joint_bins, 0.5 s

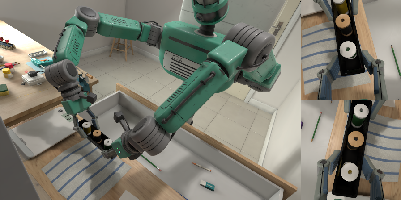R joints 105 27 65 77 -44 -55 121, 606 -103 233, -2 55 -83, 100 2 -1, 42. L joints 125 -10 10 73 45 -50 74, 606 7 232, 0 -61 -80, -100 0 0, 42. Torso joints 235. Base. Camera 872 285 737, -68 -42 -60, -61 78 14

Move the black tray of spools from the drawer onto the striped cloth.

107 93 132 61 141 111 101 80 92 132 115 69 116 103 139 81 128 128 128 128
